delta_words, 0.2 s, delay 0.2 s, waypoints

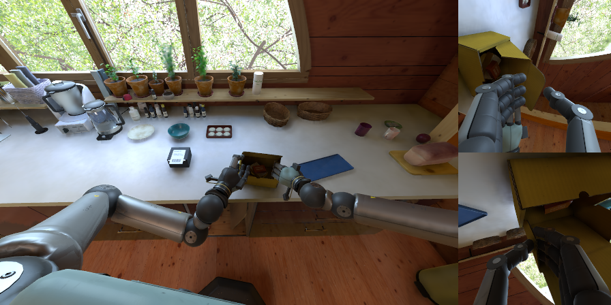R 225 545 454, -15 46 87, -98 -20 -7, 0, tips 0 -9 144, 23 6 146, 0 6 147, -23 7 147. L 50 465 408, 45 16 88, -13 -96 24, 29, tips 0 24 145, 23 -23 146, 0 -23 147, -23 -23 147. Base. Head 9 45. Camera 666, 0 71 71, 100 0 0

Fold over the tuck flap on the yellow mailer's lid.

R right 0 tipaway 0t500509496i500494497m500493497r500494497 L right 82 up 26 near 3 tipaway 0 open 1t500501500i500500500m500500500r500500500 B500499500 E496501
